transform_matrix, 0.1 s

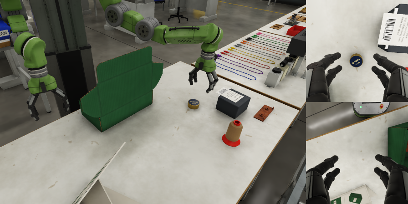R 439 -181 126, 17 -1 -99, 0 100 -1, 90, tips 18 -53 147, 18 53 147, -18 53 147, -18 -54 147. L 554 495 110, 0 0 -100, 97 26 0, 79, tips 18 47 146, 18 -47 147, -18 -47 147, -18 47 147. Base. Camera 1194 -176 663, -68 42 -60, 51 86 3
right matrix: -0.986 0.001 0.168 0.439 0.000 1.000 -0.006 -0.181 -0.168 -0.006 -0.986 0.126; gripper: 0.090; thumb: 0.018 -0.053 0.147; index: 0.018 0.053 0.147; middle: -0.018 0.053 0.147; ring: -0.018 -0.054 0.147
left matrix: -0.258 0.966 -0.003 0.554 0.966 0.258 0.003 0.495 0.003 -0.002 -1.000 0.110; gripper: 0.079; thumb: 0.018 0.047 0.146; index: 0.018 -0.047 0.147; middle: -0.018 -0.047 0.147; ring: -0.018 0.047 0.147
base: 0.000 0.000 0.000

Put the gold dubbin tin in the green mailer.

right matrix: -0.986 0.001 0.169 0.438 0.000 1.000 -0.005 -0.180 -0.169 -0.005 -0.986 0.126; gripper: 0.091; index: 0.018 0.052 0.147; ring: -0.018 -0.053 0.147
left matrix: -0.258 0.966 -0.001 0.554 0.966 0.258 0.003 0.490 0.003 0.000 -1.000 0.104; thumb: 0.018 0.048 0.146
